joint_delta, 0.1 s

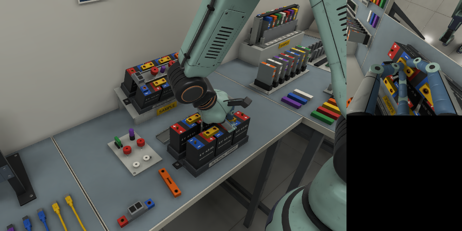R joints -18 17 133 -50 55 -29, 303 -56 119, -6 -65 -75, -1 76 -65, 10, tips 0 -9 143, 16 5 145, -13 3 145. Torso joints 289. Base. Camera -11 444 584, 59 -52 -62, -67 -74 -1

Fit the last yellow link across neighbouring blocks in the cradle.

R500500500500500500499t500499500i501500500m499501500
